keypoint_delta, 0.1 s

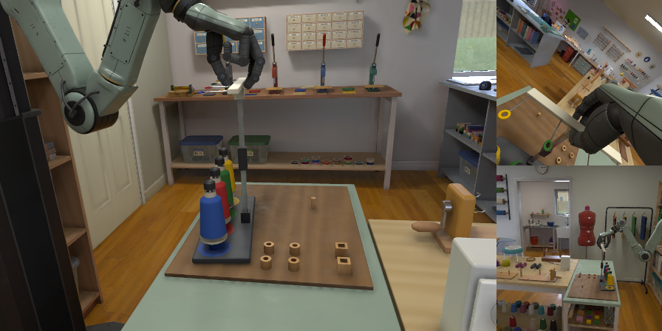R -24 68 775, 13 99 -3, 99 -13 -4, 22, tips 20 36 149, 31 77 150, 8 77 150, -14 51 67. Camera 1282, -1 31 95, 100 4 0

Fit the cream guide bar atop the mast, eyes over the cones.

R500490500482502501518497499t500489500i500511500m500511500r500497508
